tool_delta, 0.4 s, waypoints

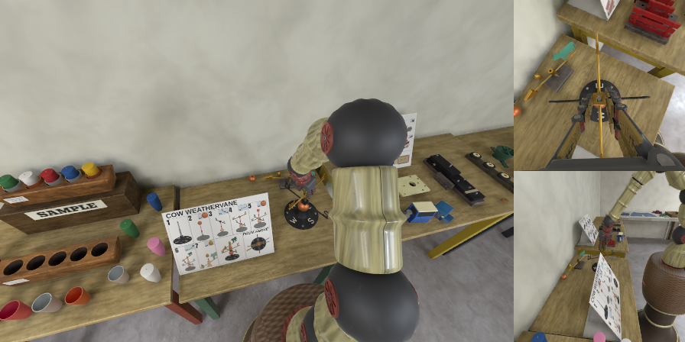R 233 772 579, 31 91 28, 68 0 -73, 25. Base. Camera 1741, 0 74 67, 100 0 0

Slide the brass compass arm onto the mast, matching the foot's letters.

R483501533500500500489 B500500500
